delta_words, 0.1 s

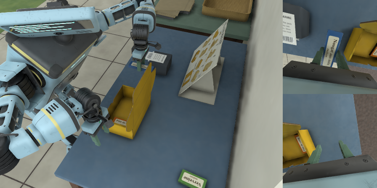R -162 834 549, 13 99 -6, -43 0 -90, 57. L -5 833 980, 0 100 0, -36 0 -93, 39. Base. Camera 1755, 0 73 68, 100 1 0

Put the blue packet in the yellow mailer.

R right 0 L left 19 down 5 near 54 tipaway 0 close 12 B500500500
